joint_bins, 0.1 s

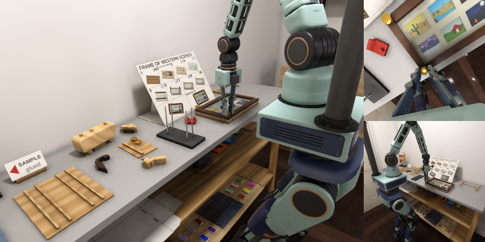R joints 26 28 8 131 -11 21 10, 367 -116 66, 0 0 -100, -33 -95 0, 23. Torso joints 384. Base. Camera -167 747 477, 63 -66 -41, -74 -66 -6

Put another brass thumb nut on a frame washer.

121 128 120 128 138 128 164 1 128 128 128 128
